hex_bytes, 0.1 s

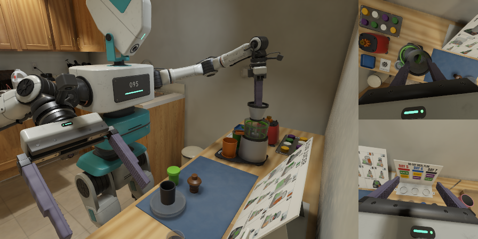R -110 228 254, 64 57 -51, -62 0 -78, 128. L 369 222 886, 11 99 -3, -23 -1 -97, 59. Base. Camera 531, 0 33 95, 100 -1 0

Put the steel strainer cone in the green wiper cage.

8008008008008008000008127778B480080080083F800800800
